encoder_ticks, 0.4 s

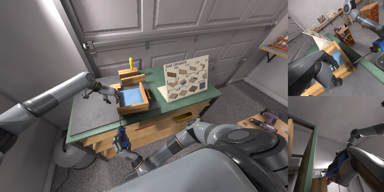R joints 28 29 -105 87 -95 -88 70, 347 34 47, 100 -7 1, 5 83 56, 36, tips 17 23 123, 26 73 125, 6 77 124, -15 69 121. L joints 63 44 -63 84 107 -63 -52, 578 38 113, -5 -2 -100, 9 100 -2, 30, tips 17 -23 123, 26 -70 125, 6 -70 125, -15 -70 121. Torso joints 721. Base. Camera 124 -26 633, 62 -22 -75, -33 -94 0
2361,2380,851,3034,963,1051,2841,36,17,23,123,26,73,125,6,77,124,-15,69,121,2763,2546,1330,3008,3261,1330,1457,30,17,-23,123,26,-70,125,6,-70,125,-15,-70,121,721,0,0,2048

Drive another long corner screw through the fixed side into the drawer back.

2361,2381,851,3035,964,1051,2840,21,23,67,104,23,44,115,6,61,119,-15,69,121,2755,2549,1333,3012,3265,1333,1454,31,17,-23,123,25,-70,125,6,-70,125,-15,-70,121,721,0,0,2048
